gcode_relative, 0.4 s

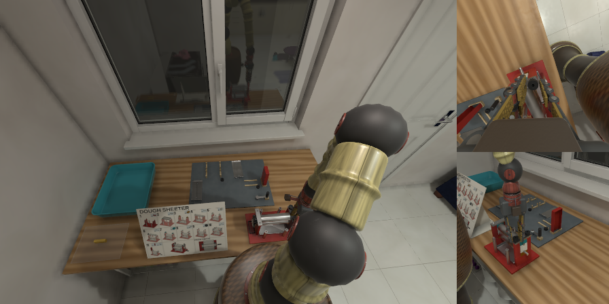R 226 -322 181, 0 1 -100, -75 66 1, 31. Base. Camera 45 151 1090, 60 -31 -74, -46 -89 0

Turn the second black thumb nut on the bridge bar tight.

G91 G1 X-0.1 Y-0.2 Z0.4 A-0.1 B-0.3 C50.0 S31.3
